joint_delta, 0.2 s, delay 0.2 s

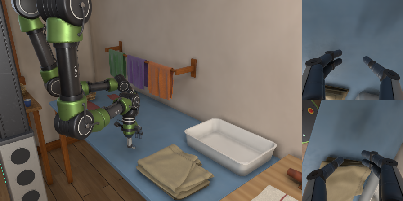R joints -25 -11 99 -1 -100 -6, 398 -62 127, 40 23 -88, 76 46 47, 43, tips 0 -31 145, 12 30 147, -12 29 147. L joints -6 3 84 -17 -50 -153, 545 204 126, 0 0 -100, 97 26 0, 50, tips 0 34 145, 12 -33 147, -12 -33 146. Torso joints 837. Base. Camera -213 -1040 811, 54 75 -38, 80 -60 -3

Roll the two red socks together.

R491505495500497509501t500500500i500500501m500501500 L508501496508505490501t500500500i500500499m500500500 B506522499
